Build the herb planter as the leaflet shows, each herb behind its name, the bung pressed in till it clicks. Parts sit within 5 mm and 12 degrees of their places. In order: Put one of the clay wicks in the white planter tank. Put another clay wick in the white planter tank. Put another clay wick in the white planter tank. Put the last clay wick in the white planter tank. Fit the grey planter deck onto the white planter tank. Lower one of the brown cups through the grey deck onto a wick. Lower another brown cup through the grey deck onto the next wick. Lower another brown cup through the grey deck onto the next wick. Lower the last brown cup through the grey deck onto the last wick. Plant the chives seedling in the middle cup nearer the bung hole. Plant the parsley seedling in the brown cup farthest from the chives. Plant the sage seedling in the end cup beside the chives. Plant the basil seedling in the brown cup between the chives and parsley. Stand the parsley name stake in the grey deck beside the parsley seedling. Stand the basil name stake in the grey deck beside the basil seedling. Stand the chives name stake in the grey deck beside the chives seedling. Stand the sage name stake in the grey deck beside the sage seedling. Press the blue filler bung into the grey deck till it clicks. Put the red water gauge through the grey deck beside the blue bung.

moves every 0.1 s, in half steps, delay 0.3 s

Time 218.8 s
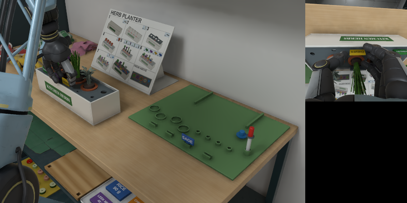C530 R416627518510597521430492571058t500463676i530532678m500544678r470532678e445495415

hold
Rm500498500
Rm500497500
Rm500497500
Rm500497500
R492498492m500497500
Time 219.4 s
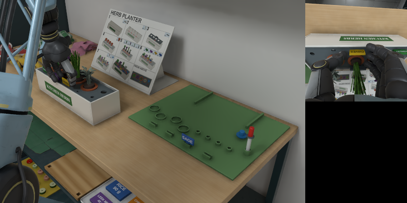C530 R416627518510597521430492571056t500461676i530537678m500541678r470537678e445495415

R486494486m500497500
R484482484
R490470486e506486482
R498452478e510476466
R510440464e509464446
R529440442500498500500e507456428
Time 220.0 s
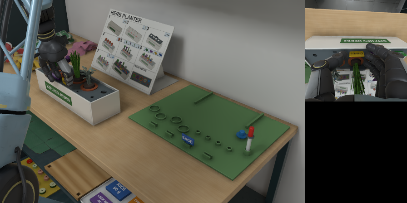C530 R413624515510597521430492571053t500461676i530537678m500537678r470537678e444492412

R551452429498498500500
R567468423
R577480423496498500500t500499500i500501500m500501500r500501500
R583490427
R589496433
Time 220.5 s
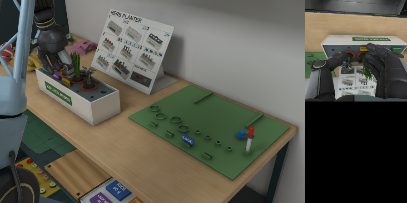C530 R423611501510597521429492570053t500461676i530537678m500537678r470537678e447482393

R595502439
R597506443496500498500
R599510447
R599512453
R601516455498502498500
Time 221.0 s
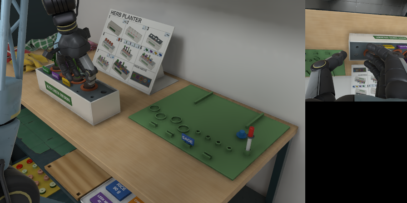C530 R446610483510597520428493569054t500460676i530538678m500538678r470538678e449475376

R603518455
R601520459498502498500
R603520459
R603522461
R603522461498502498500e542508493
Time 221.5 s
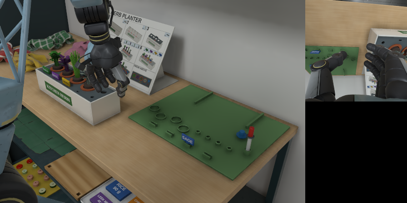C530 R472615471511598519429495570055t500460676i530538678m500538678r470538678e453474370

R603524463
R603528463498502498500
R601530463498500498500
R598530465498500498500
R598536467498502498500
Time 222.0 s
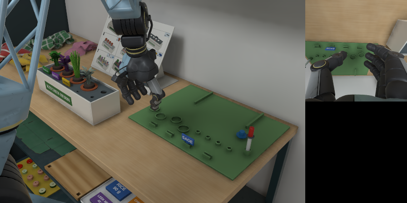C530 R498621462512598517429496571055t500460676i530538678m500538678r470538678e464476367

R594542467
R580552471
R562556479
R536550486
R514536494498500498500
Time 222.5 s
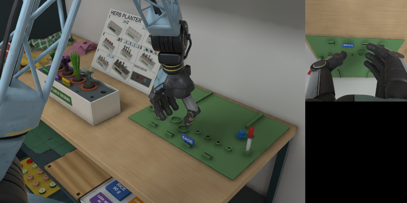C530 R523631453512598516430497571055t500460676i530538678m500538678r470538678e479482368

R502522498
R500514500500500498500
hold
hold
hold
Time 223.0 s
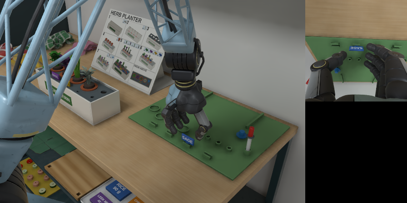C530 R528640451513598515430498571055t500460676i530538678m500538678r470538678e485486372

hold
R496512502
R494524502502502498500t500501500i500499500m500498500r500499500
R496526502t500503500
R500520500t500501500m500499500
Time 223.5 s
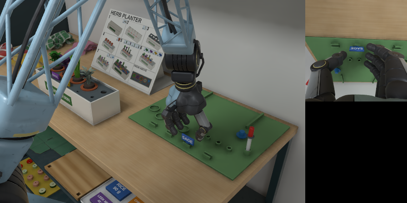C530 R527641451513598515430498571055t500460676i530538678m500538678r470538678e485486373

R500514498t500504500i500499500m500498500r500498500
R500510500t500499500m500499500r500499500
Rt500499500m500499500
Rm500501500
Rt500502500m500498500r500499500
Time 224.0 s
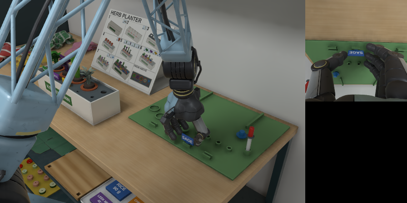C530 R527646451514598516430498572050t500463676i530537678m500536678r470536678e486487376

R500500498t500506500i500496500m500495500r500495500
Rt500509500i500492500m500491500r500492500
R502500498t500499500i500490500m500499500r500491500
Rt500505499i500500499m500496499r500500499
Rt500511497i500500499m500493498r500499499
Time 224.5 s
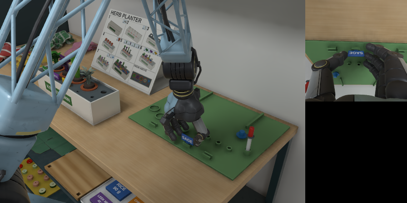C530 R527646451514598516430498572046t500465676i530533678m500534679r470532678e486487376

Rt500518495i500498499m500490498r500498499
Rt500516495m500489497
R502500498t500515496i500494499m500484496r500494499
Rm500481496r500495499
R502500496m500479495
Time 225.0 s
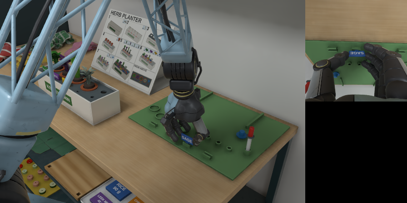C530 R527646451514598516430498572045t500470675i530528677m500538679r470527677e486487376

R502500498i500498500
R502500498t500513497i500498500r500498500
hold
hold
hold
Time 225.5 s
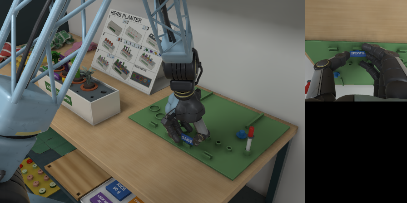C530 R528646451514598516430498572044t500470675i530524676m500538679r470523676e486487376

R500488500t500514496i500499500m500478495r500499500
R500474500
R496458500
R488448504
R466442514502498498500
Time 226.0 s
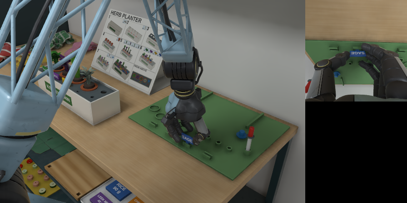C530 R528643450514598516430498572044t500471675i530522676m500538679r470521676e485486374

R442444521504498498500
R418454529504498496500
R406464533506500494500
R397474537506498494500
R397478537506498494500
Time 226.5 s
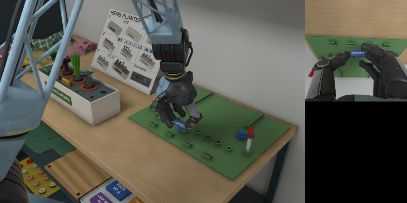C530 R517630454516597519430498571044t500471675i530522676m500538679r470521676e473479369

R397482537506498496500
R395482537506498496500
R395484537508498494500e448490503
R395484539508498494500
R397484537508498494500
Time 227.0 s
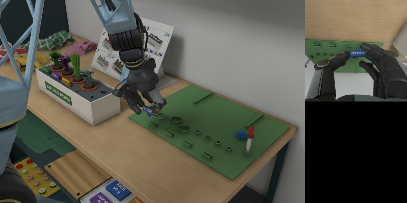C530 R490625464521595524429498570044t500471675i530522676m500538679r470521676e455475371

R397484537508498494500
R397484537508498494500
R397482539508498494500
R397482541508498494500
R399482543508498494500
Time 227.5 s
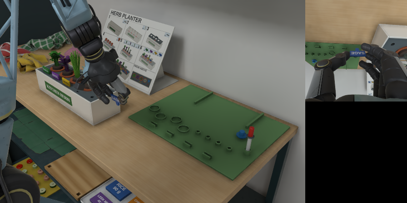C530 R464620474526591531428497569044t500471675i530522676m500538679r470521676e443473373

R401484547508498494500
R405484553510498494500
R417490565510498492500e483516550
R435496575512500492500
R459514569510502494500
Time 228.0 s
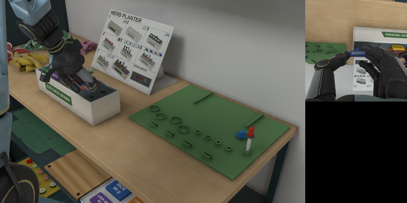C530 R438616486531587538427497568044t500471675i530522676m500538679r470521676e434474379

R475528554508500496500
R492534532
R500532514
R502522504502500500500
R500512500
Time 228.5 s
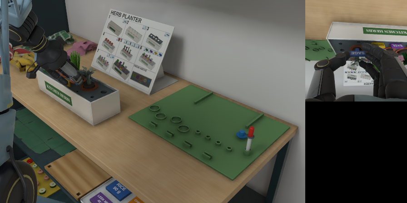C530 R428620502536583544427496568044t500471675i530522676m500538679r470521676e431481395

hold
hold
hold
hold
R502506498502500502500t500513497m500477495
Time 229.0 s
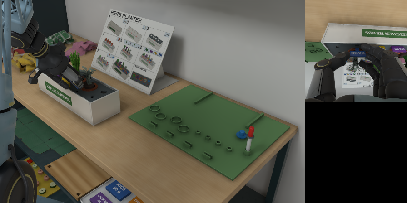C530 R428623502536582544427495568044t500471675i530522676m500538679r470521676e431482397

R502512496504500504500
R500514496
R500510498
R498508500
R498506498
R498504496
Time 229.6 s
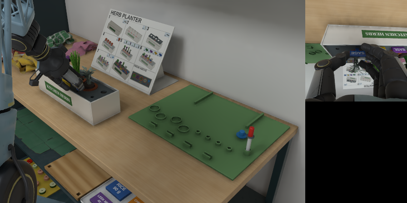C530 R428625502534582546427493568044t500470676i530522676m500538679r470521676e431482398

R496504496
R496502496
R498502496498502502500
R502500500490502510500
R508498506480500520500
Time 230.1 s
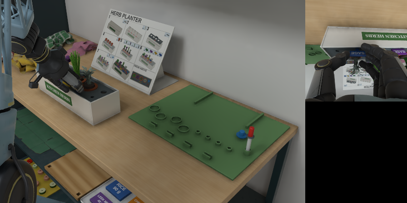C530 R427626501534582546427493568044t500470676i530522676m500538679r470521676e430482398

R514496510476500524500
R514498512474500526500
R512502512474500526500e562518521
R514502512476500526500e558522523
R510502508484500518500
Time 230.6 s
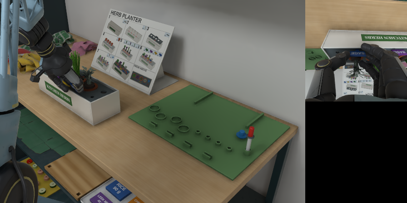C530 R428626502522592532428493569044t500471676i530522676m500538679r470521676e441484399

R508502506490500510500
hold
R500500500498500502500
hold
hold
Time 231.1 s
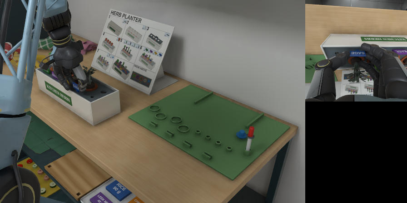C530 R430626504509598520429492570044t500471676i530522676m500538679r470521676e450488403

R502500500t500510497m500481496
Rt500504499m500493499
R502500502t500499500m500500501
Ri500501500m500501500r500501500
Rt500499500i500502500r500502500
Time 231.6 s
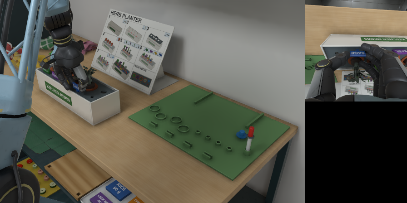C530 R430626504509598520430492571044t500470676i530522676m500538679r470521676e450488403

R498498500t500499500m500500499
Rt500497500i500503500m500502499r500503500
R498500502t500493500i500508501m500504499r500508501
Ri500509501r500511501
Rt500498500i500506502m500499500r500507502
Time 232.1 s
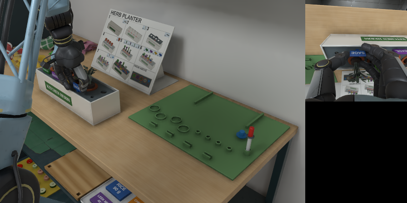C530 R430626504509598520430492571049t500468676i530523676m500540679r470522676e450488403

Rt500497499i500507501m500500499r500507501
Rt500498500i500506501r500506501
hold
Rm500499500
Rt500499500m500498500
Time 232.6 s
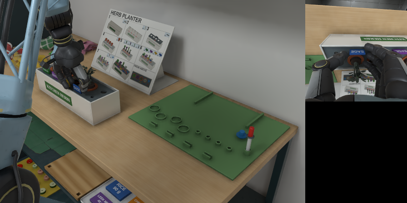C530 R430627505509598520430492571057t500462676i530535678m500543678r470534678e450488404

Rm500497500
R498498500m500497500
R492498492m500497500
R486494486m500497500
R484480484
R488466484
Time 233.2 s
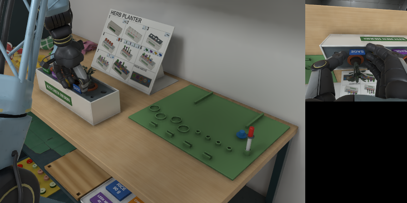C530 R429626504509598520430492571055t500461676i530537678m500539678r470537678e450488403

R498450474498500502500
R513442458496500504500
R537452439494498506500
R561472425490496508500
R583490427488496510500
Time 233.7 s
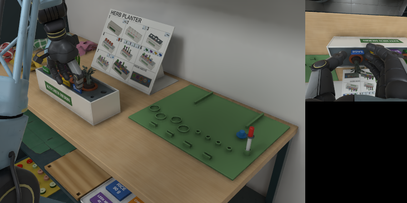C530 R428617498508598519430492571054t500461676i530537678m500538678r470537678e449482394

R599502437488496512500t500502500i500499500m500499500r500498500
R609512451488498510500t500505500i500495500m500495500r500495500
R613516462490500510500t500509500i500492500m500492500r500492500e558508485
R614520468490500508500t500511500i500489500m500489500r500490500e562514491
R616520472490500508500t500502500i500499500m500499500r500499500
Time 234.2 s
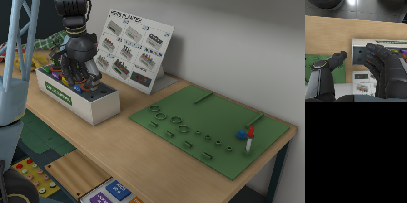C530 R451614480499599510428492569049t500463676i530534678m500536678r470534678e456478380

R614520478490500508500t500507498i500497499m500497499r500496499
R614520480490502508500t500502500i500498500m500498500r500498500
R616522480490502506500t500504500i500496500m500496500r500496500
R616522482492502506500i500497501m500496501
R616520486492500506500t500502500i500499500m500499500r500499500
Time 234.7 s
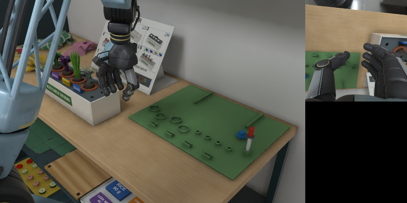C530 R478619473492600503429492570034t500472675i530528677m500529677r470527678e473482378

R616520486492500506500t500509497i500496499m500496499r500495499
R616520486492500506500t500501500i500499500m500499500r500500501
R614522488492502506500t500499500m500499500r500500501
R616520488492502506500t500496502e572550507
R616520490492502506500t500497501
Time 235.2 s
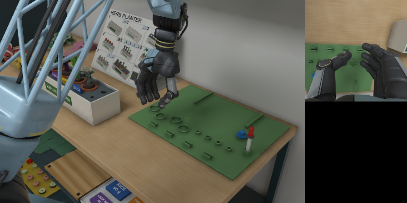C530 R508624469485599496430493571024t500477674i530524677m500524677r470523678e490492380

R618518490494502506500
R616516492494500506500
R616516492492500506500r500500499
R616516492492502506500
R614518494492502504500
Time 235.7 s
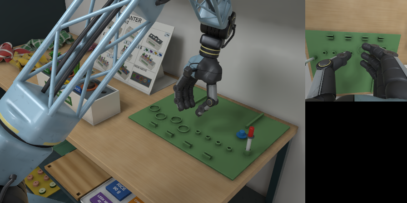C530 R541629466478597489431493572028t500473676i530524678m500525678r470525679e508506383

R614520494492500504500
R602530495494500504500
R586544495494500504500
R556544497
R526540500498500500500
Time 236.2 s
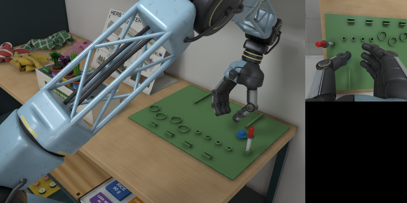C530 R570635464472594483432493573028t500473676i530524678m500525678r470525678e522526389

R508526502
R502516500
hold
hold
hold
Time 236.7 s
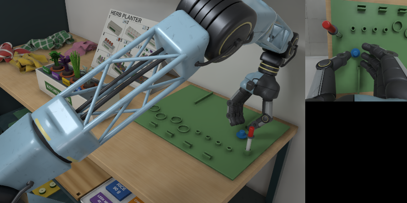C530 R576643463471594481432494573028t500473676i530524678m500525678r470525678e527536392

hold
hold
hold
R498500502
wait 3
R498510498
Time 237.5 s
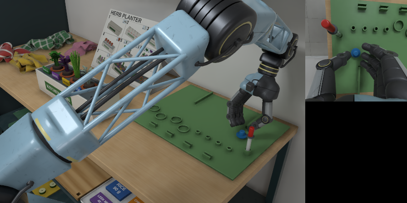C530 R575643463472594481432494573028t500473676i530524678m500525678r470525678e527536393

R496522498t500502500i500498500m500499500r500499500
R496528498t500501500i500499500m500500501r500500501
R498526500t500504499i500498500m500498500r500498500
R500518502t500501500i500499500m500498500r500498500
R500510500t500503499i500498499
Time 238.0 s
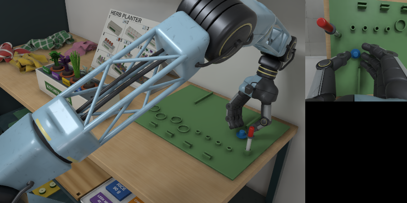C530 R575647463472594481432494573027t500474676i530523678m500524678r470524678e528537393

Rt500500501i500499500
hold
Ri500501501
Rt500501500i500499500m500498500
Rt500505500i500495500m500495500r500496501
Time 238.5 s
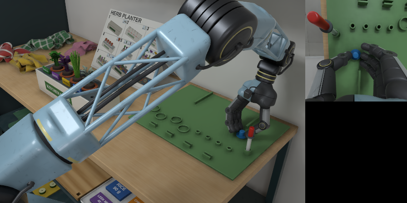C530 R575649463472594482432494573024t500476676i530522678m500523678r470523678e528538393

Rt500506500
Rt500506500i500495500m500495500r500496500
Rt500505500i500496500m500495500r500494500
Rt500501500m500499500r500494500
hold
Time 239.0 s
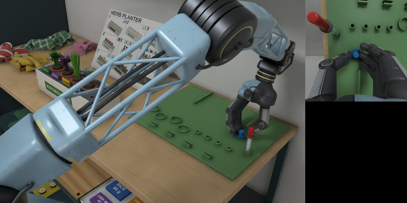C530 R575649464472594482432494573016t500480676i530518678m500519678r470521678e528538393

Rt500504498m500496498r500500499
Rt500508497i500498499m500494498r500499499
Rt500511495i500496498m500492497r500497498
Rt500510496r500496498
Rm500490497r500496499
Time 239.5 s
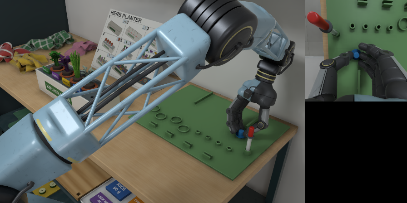C530 R575649463472594482432494573015t500482676i530515678m500520679r470518678e528538393

Rt500507498
Rt500506498
hold
R500500500
R500490500
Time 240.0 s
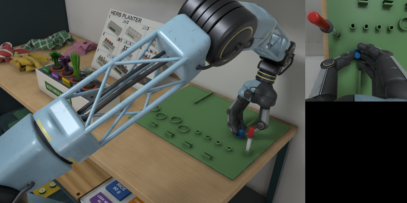C530 R575649463472594482432494573013t500485675i530512676m500522679r470514676e528538393

R498476502m500488496e498490492
R492456502500498500500t500503499i500501500m500489496r500502500
R484444504500494498500t500500501i500502501m500491497r500503501
R458444511502484498500
R430450521504474498500t500501500
R408464527506468498500t500503499
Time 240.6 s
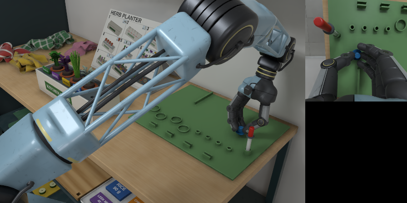C530 R574643463472594481431494573013t500485675i530512676m500522680r470515676e526534392

R400474531506464496500
R396482531506462496500
R396482533506462498500t500504498
R400482531506462500500e466464502
R400482533506462500500e468468502
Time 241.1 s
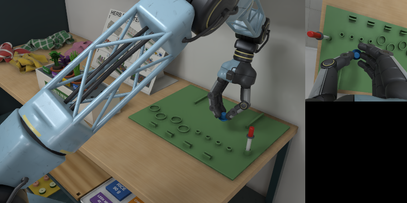C530 R554633470480596479415494552015t500483676i530513677m500521679r470517677e515518392

R400482533508462500500
R398478533508462500500t500503499
R400478533506462500500
R400478535506464502500
R402478535508464502500
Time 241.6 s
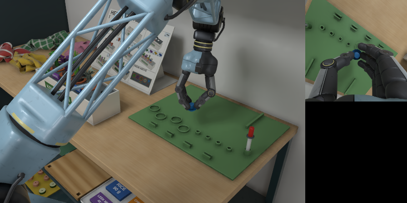C530 R527628478489597480402493519014t500483676i530513677m500521679r470517677e505509393

R402476535508462502500
R402474535506462504500
R402476535506462504500e478492512
R404476535508462504500t500505499m500491497r500499500e480496512
R402478535508462504500i500499500e480498516
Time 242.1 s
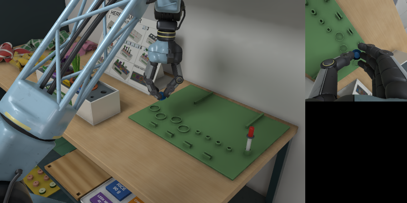C530 R502623487495598483401492485014t500483676i530513677m500520679r470517677e496504396

R401480537506462506500t500506498m500490497r500498500
R401482537506462506500t500507497i500498499m500490496r500498499
R404486535506464506500t500506497
R406492535506464506500
R418508531504468504500t500504498
